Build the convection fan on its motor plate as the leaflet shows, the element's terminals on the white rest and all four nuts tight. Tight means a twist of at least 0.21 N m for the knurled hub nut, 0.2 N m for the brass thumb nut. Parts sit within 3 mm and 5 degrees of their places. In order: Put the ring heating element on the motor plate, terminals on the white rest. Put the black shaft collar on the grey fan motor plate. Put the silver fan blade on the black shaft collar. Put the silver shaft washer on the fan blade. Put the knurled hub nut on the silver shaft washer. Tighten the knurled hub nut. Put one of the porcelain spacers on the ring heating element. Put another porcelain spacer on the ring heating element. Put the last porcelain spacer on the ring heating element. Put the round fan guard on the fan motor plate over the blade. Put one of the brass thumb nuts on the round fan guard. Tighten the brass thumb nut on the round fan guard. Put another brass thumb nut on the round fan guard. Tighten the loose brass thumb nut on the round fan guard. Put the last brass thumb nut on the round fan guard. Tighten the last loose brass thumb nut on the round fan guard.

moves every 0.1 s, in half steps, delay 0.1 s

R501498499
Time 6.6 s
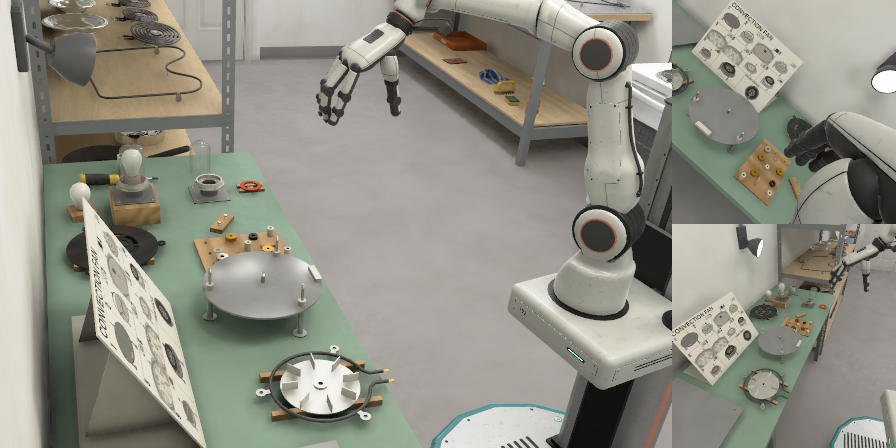C529 R528645642500600500412500453136t521485675i530648677m506649678r482650673l460647646e636589599

B501496500
B505487500
B511475500
B515463499
B518454499
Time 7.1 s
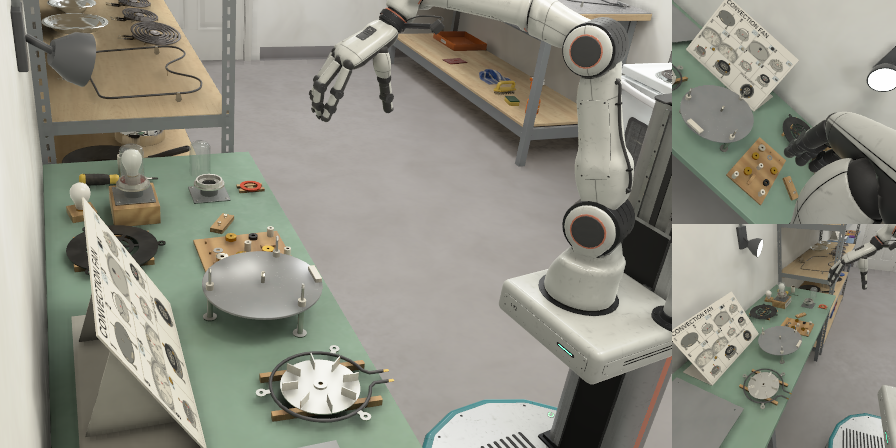C529 R520645649499600500412500453136t521485675i530648677m506649678r482650673l460647646e628589606

B521447499
B523444500
B524442500
B522445499
B520450499
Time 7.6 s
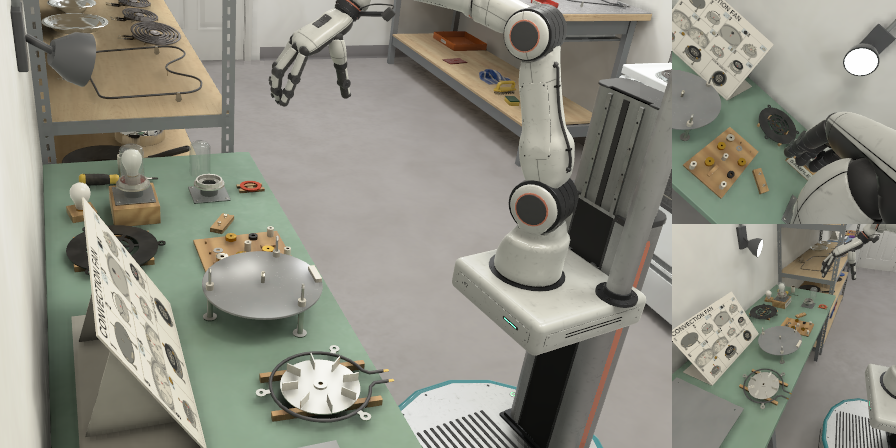C529 R497645668500600500412500453136t521485675i530648677m506649678r482650673l460647646e608589623

B517459499
B512470500
B507481500
hold
hold
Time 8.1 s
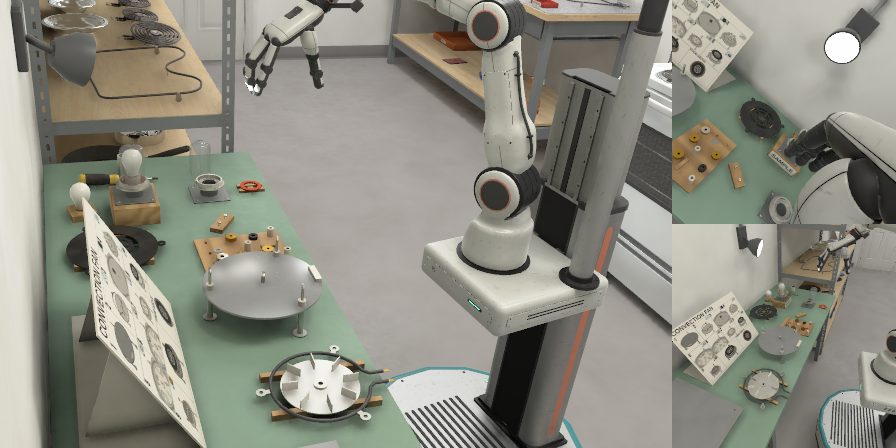C529 R483645680500600500412500453136t521485675i530648677m506649678r482650673l460647646e591589637

hold
hold
hold
hold
hold
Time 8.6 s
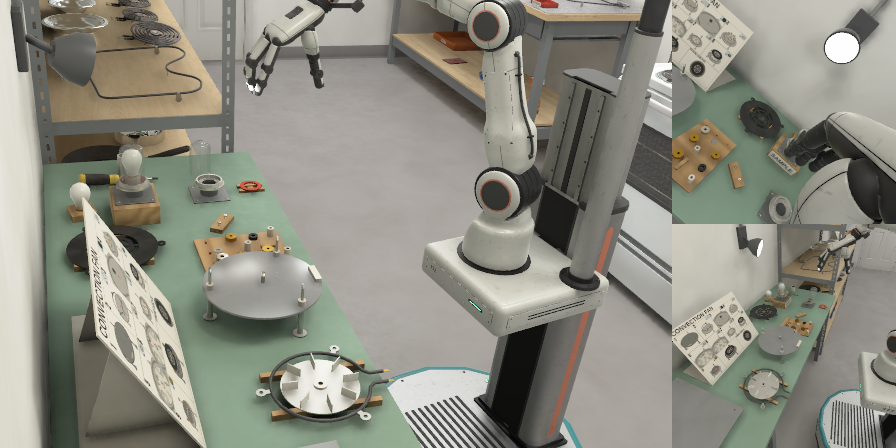C529 R483645680500600500412500453136t521485675i530648677m506649678r482650673l460647646e591589637

R501500499
R501512499e500512500
R501528499e500530500
R501542499e500542500
R501550499e500544500
R501550499e500542500
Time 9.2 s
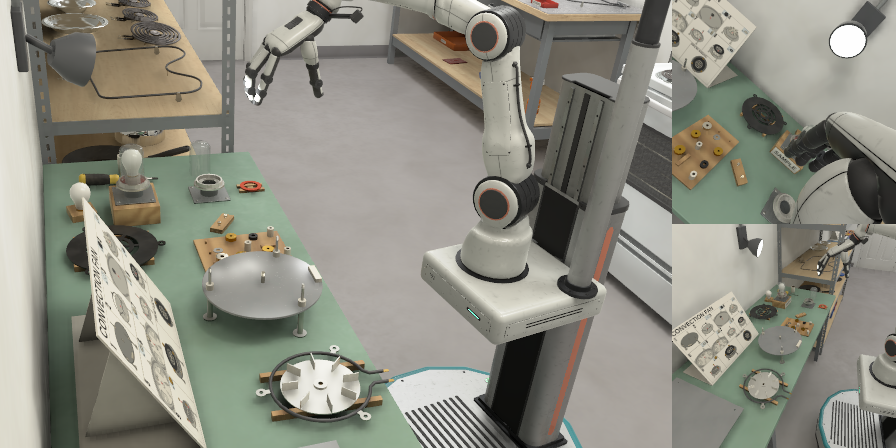C529 R483652680500600500412500453136t521485675i530648677m506649678r482650673l460647646e591595637

R501542499e500540500
R501534499e500540500
R501524499e500540500
R501510499e500526500
hold
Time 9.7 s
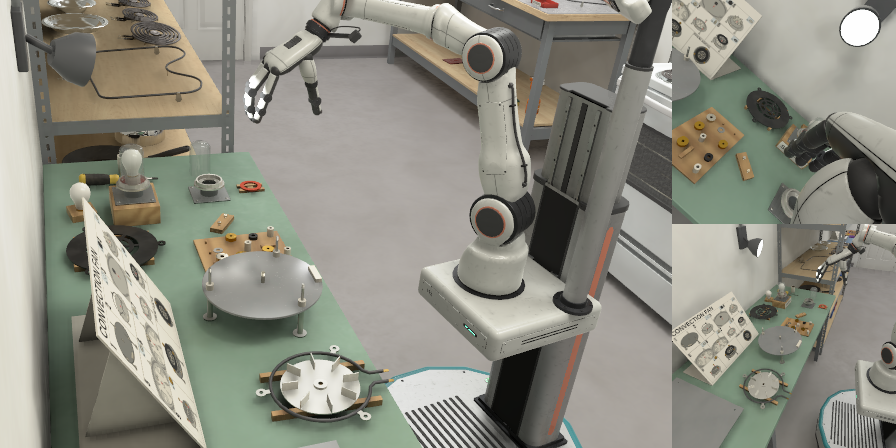C529 R483662680500600500412500453136t521485675i530648677m506649678r482650673l460647646e591606637

hold
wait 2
Ri500501500
R501500499t500494498i500508497m500503498r500501500
Rt496482491i500521488m500513492r500509495l500504498
Rt501471482i500531477m500521485r500520487l499509494
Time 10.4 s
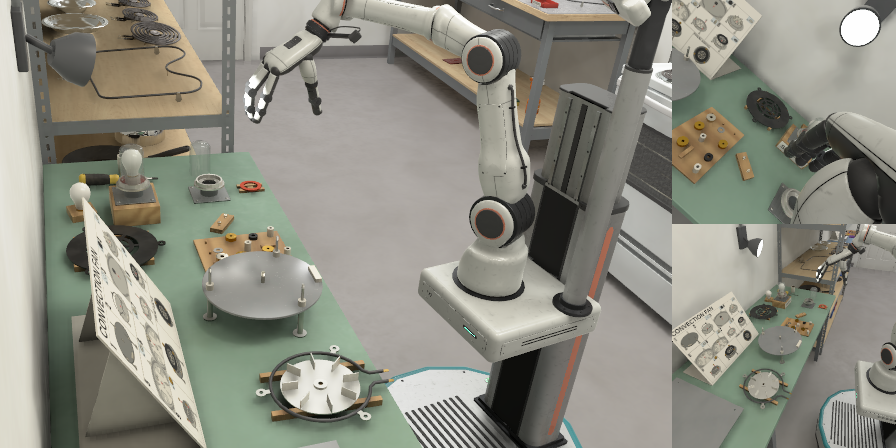C529 R483662680500600500412500453136t521483675i530650677m506650677r482650673l460647646e591607637

Rt501471479i500527476m500527479r500528478l498521484
Rt503482484i500515484m500525478r500525478l496529472
Rt501491491i500507491m500515486r500513486
Rt501496496m500506493r500508491l498511487
Rt501498498r500504496l499504495
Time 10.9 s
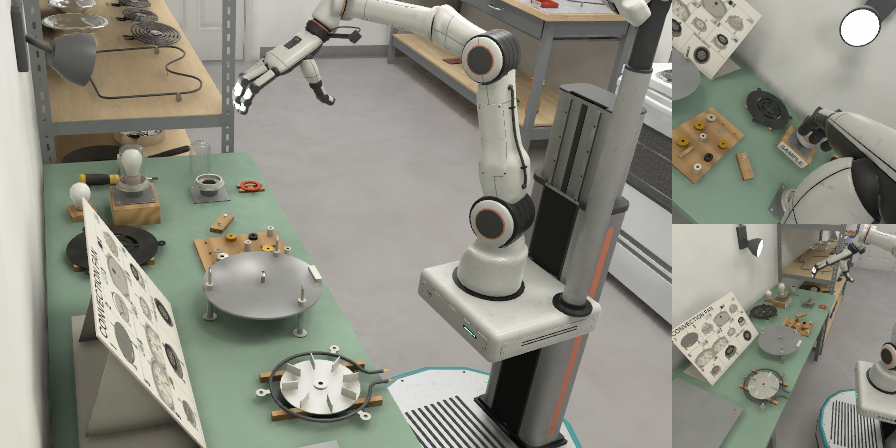C529 R483662680500600500412500453136t522448651i530684649m505685649r482682646l456678618e591607637

hold
R498500493t499504500i500496504m500496504r500497504l501498503
R486502471500494500500t498505503i500495506m500495506r500495506l502496506
R476504447500488500500t499505503i500495505r500494506l502495506
R468506429500486500500t500506503i500495505m500495505r500494505l502495506
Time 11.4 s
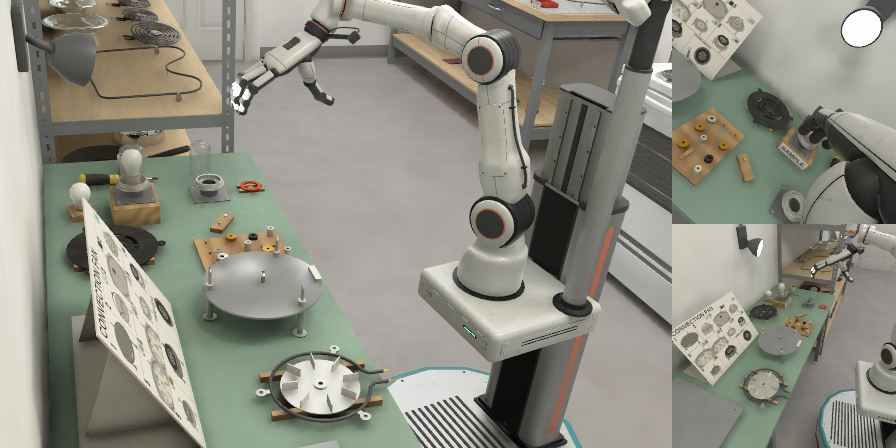C529 R481663676500600500413500451136t521451652i530681652m505681653r482682648l457677620e590607636

R468506417500486500500t500505503i500496504m500496504
R465508403500482500500t500501501i500498501m500499501r500498502
R465508389500480503500t500507505i500495503m500497502
R467510375499478501500t500501501i500500501m500499501
R472510366499476501500t500501500
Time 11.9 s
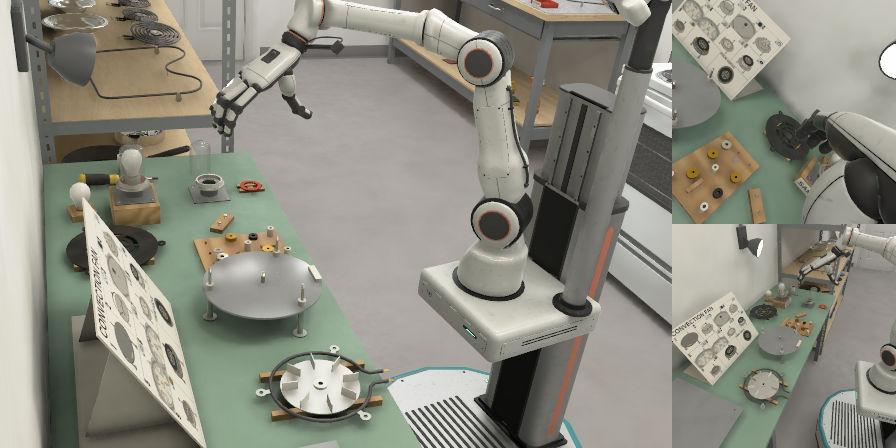C529 R472665651501600500422501437136t521458656i530674657m506677657r482677652l458673624e587607632

R478510372499476501500i500502499
R485510373497478503500
R491510376497480503500
R498508380497480503500
R505510378497478503500
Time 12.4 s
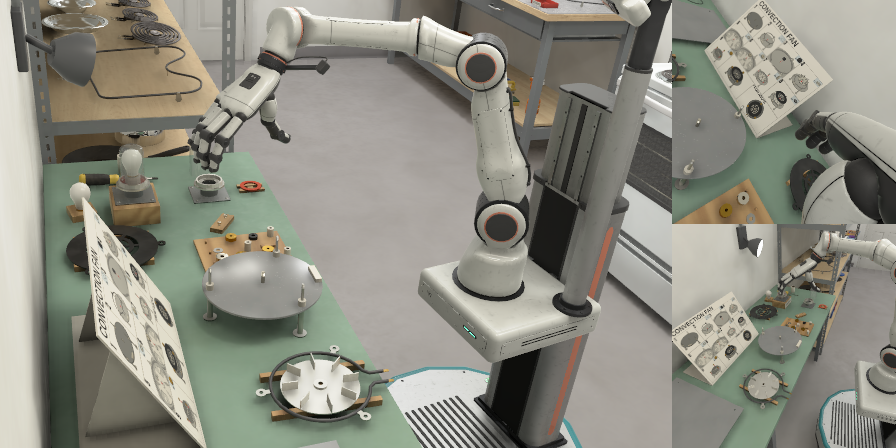C529 R467669619501600501436501423136t521457655i530676656m506676658r482677652l458672624e585607627

R510512379497478500500
R515514379497480500500
R518514379496480502500
R525516383497480503500
R532518382496480502500
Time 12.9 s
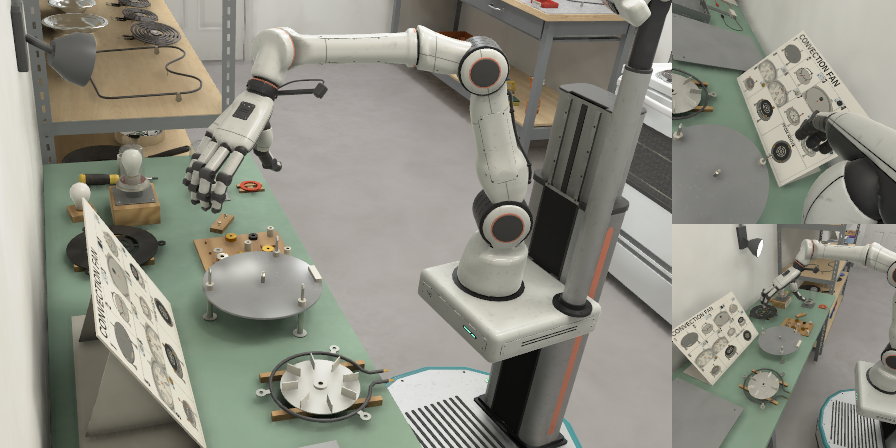C529 R469673586501600501453501412136t521457655i530676656m506676658r482677652l458672624e583608621

R537518386496480502500
R539520386497480500500
R544522390497480500500
R550526393496480502500
R554528397496480502500
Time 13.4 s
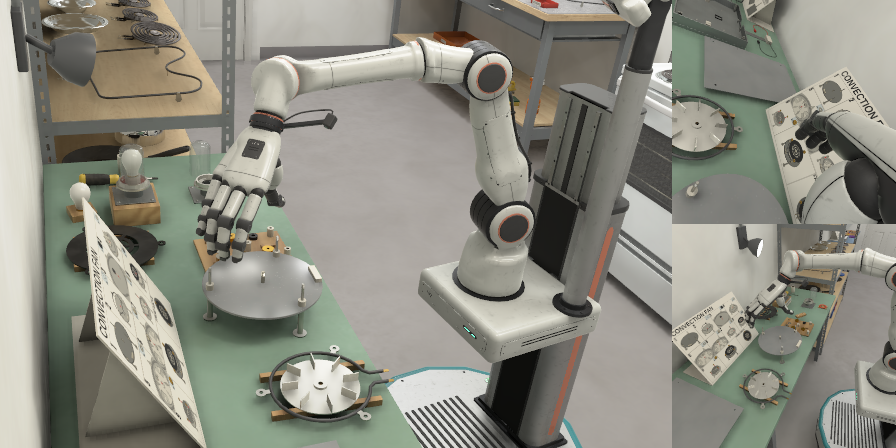C529 R479679554501600501470501404136t521457655i530676656m506676658r482677652l458672624e582608614

R557530399497480500500
R561534404497480500500
R567540403496480502500
R570546409494482500500
R570550418496484499500
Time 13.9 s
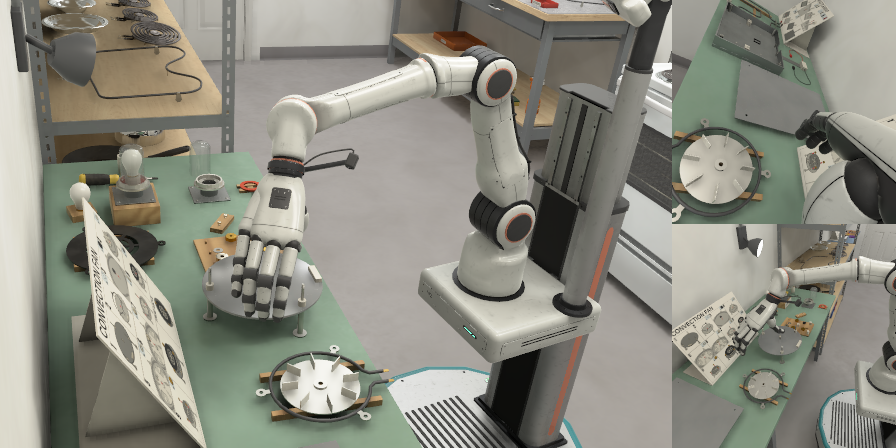C529 R494688526500600501489501401136t521457655i530676656m506676658r482677652l458672624e583609608

R567560429497484500500
R562566440497486500500
R553570456497490500500
R539570474497494500500
R525562491
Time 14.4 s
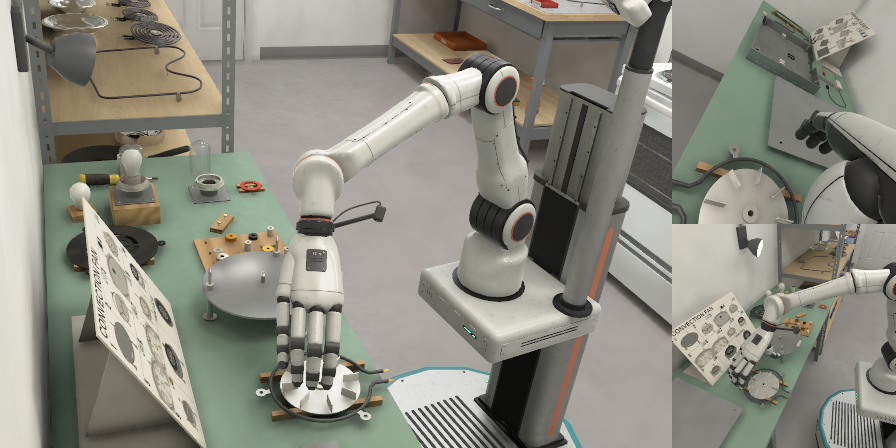C529 R512705507500600501503501400136t521457655i530676656m506676658r482677652l458672624e583611601

R516550501499498501500
R506526506
R502506504
hold
R500498503
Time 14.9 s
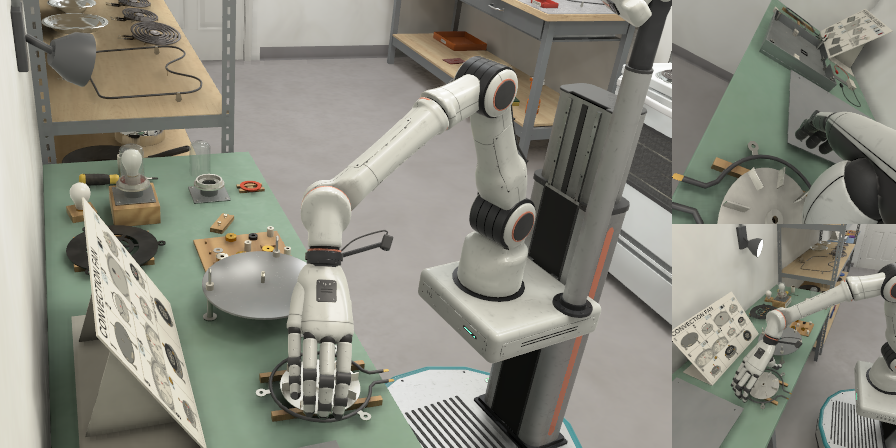C529 R515716506500600500505500400136t521457655i530676656m506676658r482677652l458672625e582611599

hold
hold
R502496504
hold
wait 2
R490510513499502499500
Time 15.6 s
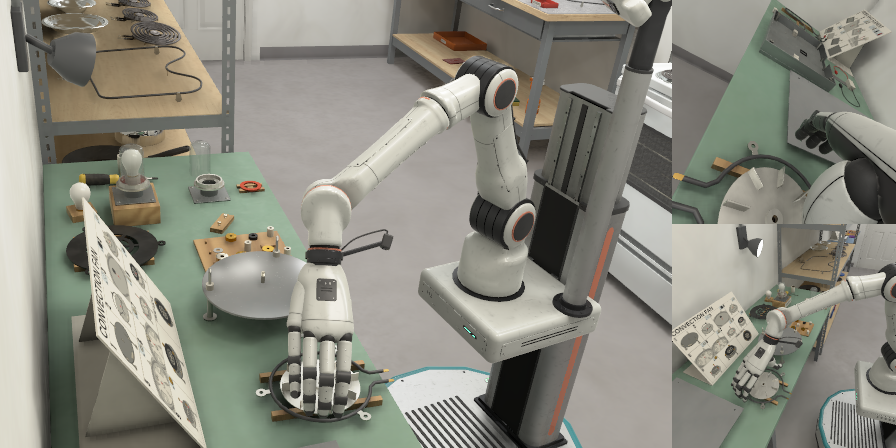C529 R515716506500600500505500400136t521457655i530676656m506676658r482677652l458672625e582611599

R482524525497502497500
R486532520
R495530509
R501528501
R501522501
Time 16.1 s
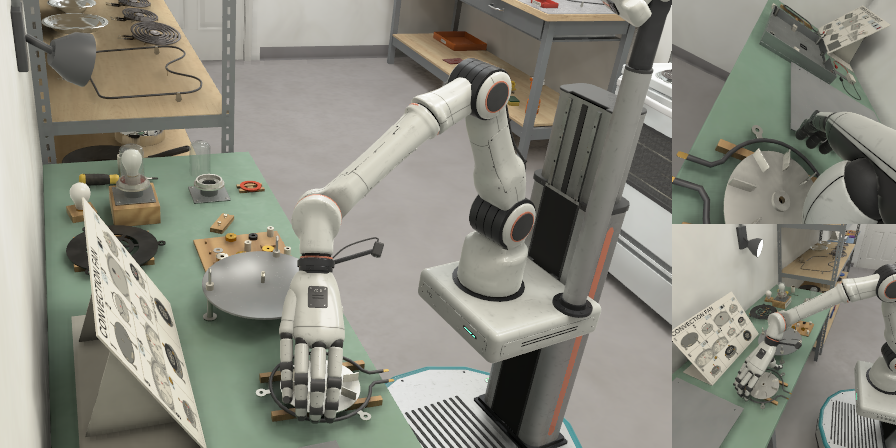C529 R512724509501600499504499400136t521457655i530676656m506676658r482677652l458672625e578613598

R501518501
R500514503
hold
R501500501
hold
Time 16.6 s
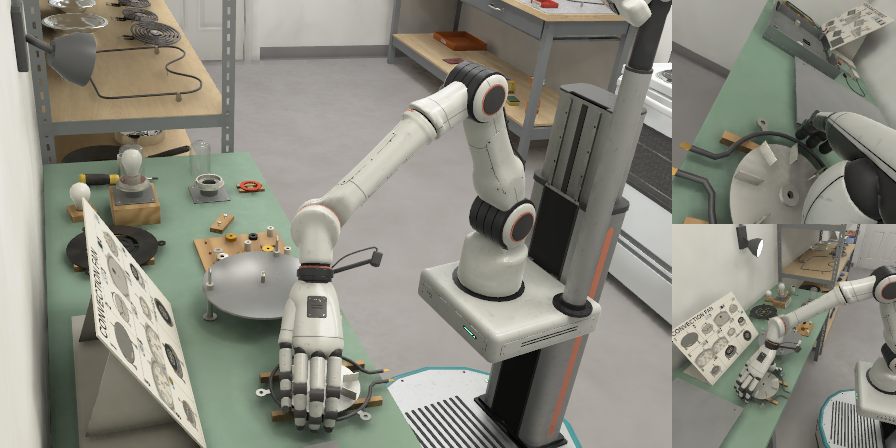C529 R512728509501600499504499400136t521457655i530676656m506676658r482677652l458672625e577614597

hold
Rt500500503i500497503m500497503r500497503l500499502
Rt500508508i500491508m500492508r500492508l502494507
Rt500512510i500488511m500488511r500488511l502489511
Rt500511507i500488509m500488509r500488510l501488511
Rt500504504i500498499m500500497r500497502l500497503
Rt500505501i499497499m500501495
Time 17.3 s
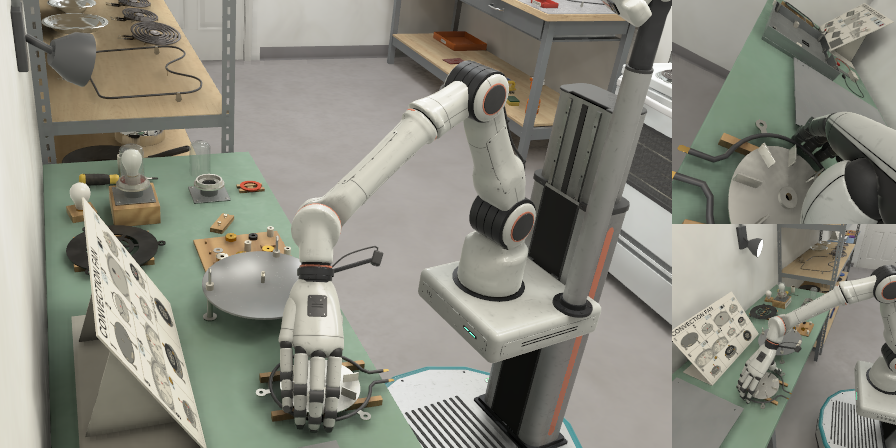C529 R512727509501600499504499400136t522462662i530669665m505668668r482665664l460661636e577613597

Rt500510504i499495500m500500496
Rt500510503m500498500r500499500
Rt499509505i500493503m500496502r500497501l500499501
Rt498509504i500489505m501493504r500498501l500497503
Rt499510505i500488507m501491505l500496503
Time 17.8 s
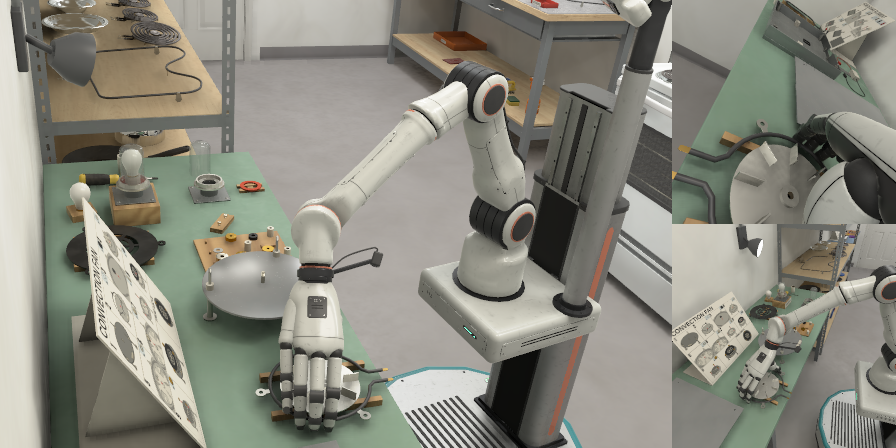C529 R512727509501600499504499400136t521465664i530668663m505668664r482665662l460662635e577614597

Rt500512505i499490506m501493504
Rr500499500
Ri499491504m500495502
hold
hold
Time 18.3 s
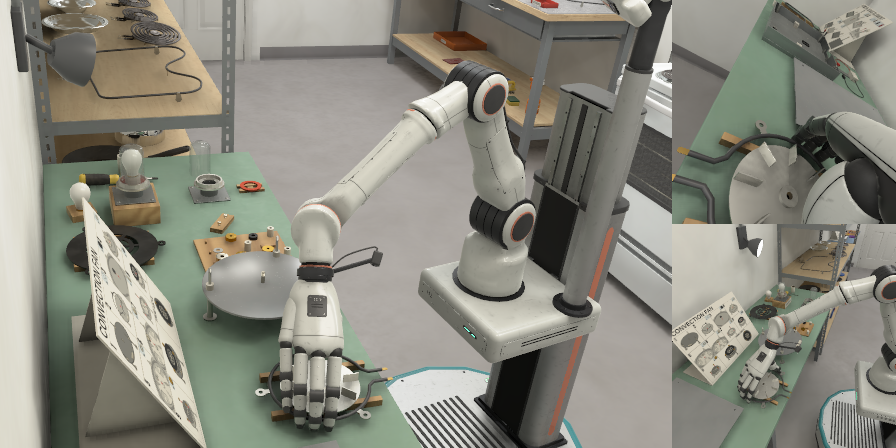C529 R512727509501600498504498400136t522467665i530668664m506668666r482665662l460659637e577614597

hold
R501498501
Rt499509504r500498501
R501496501
R501494501
R501490501r501497501
R501484501
R500478503
